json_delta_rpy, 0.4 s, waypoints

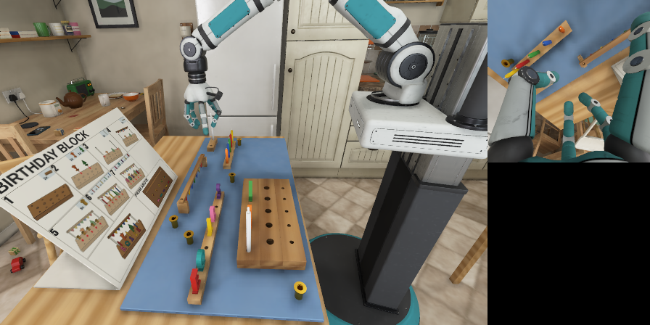R 685 91 167, 0 0 -100, 98 22 0, 45, tips 0 -38 147, 112 -36 129, 15 21 147, -16 21 147, -111 -37 131. Base. Camera 311 825 473, 25 -83 -51, -96 -27 -2

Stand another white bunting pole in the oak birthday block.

{"arm": {"position": {"x": 27.2, "y": -106.6, "z": -30.5}, "rotation": {"roll": 0.1, "pitch": 0.0, "yaw": -0.4}, "grip": 0.16, "thumb": {"thumb_x": 0.0, "thumb_y": 14.5, "thumb_z": 0.0}, "index": {"index_x": -0.4, "index_y": -0.6, "index_z": 0.4}, "middle": {"middle_x": -4.0, "middle_y": -5.3, "middle_z": 0.1}, "ring": {"ring_x": 4.0, "ring_y": -5.4, "ring_z": 0.1}, "little": {"little_x": -1.6, "little_y": -0.6, "little_z": -1.2}}}
